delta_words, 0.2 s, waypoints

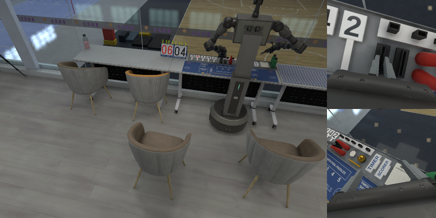R 1349 1309 2584, -34 71 62, 87 0 49, 110. L 824 1485 2706, 9 91 40, 98 0 -22, 13. Base. Camera 2269, 0 67 74, 100 0 0

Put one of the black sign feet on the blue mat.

R right 0 L up 19 close 13 B500500500
